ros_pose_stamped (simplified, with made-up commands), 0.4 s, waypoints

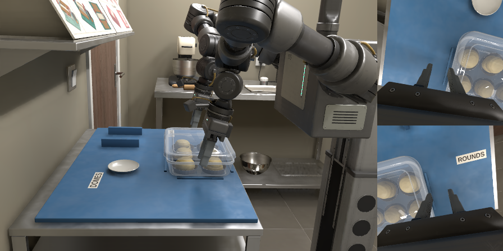R 435 -133 87, 21 -2 -98, 0 -100 2, 39. L 432 205 87, 26 2 -96, 1 -100 -1, 38. Base. Camera 531 1061 430, -6 -96 -28, -100 5 4
right_pose: {position: {x: 0.4351, y: -0.1329, z: 0.0868}, orientation: {x: 0.994, y: 0.001, z: 0.105, w: 0.012}}
right_gripper: {position: 0.0386}
left_pose: {position: {x: 0.4325, y: 0.2045, z: 0.0872}, orientation: {x: -0.991, y: -0.004, z: -0.133, w: 0.007}}
left_gripper: {position: 0.0384}
base: {forward: 0.0000, left: 0.0000, turn_left: 0.000}

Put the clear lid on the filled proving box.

right_pose: {position: {x: 0.4337, y: -0.1269, z: 0.0855}, orientation: {x: 0.994, y: 0.003, z: 0.105, w: 0.001}}
right_gripper: {position: 0.0409}
left_pose: {position: {x: 0.4302, y: 0.2003, z: 0.0861}, orientation: {x: -0.992, y: -0.003, z: -0.130, w: 0.000}}
left_gripper: {position: 0.0402}
base: {forward: -0.0001, left: 0.0000, turn_left: 0.000}
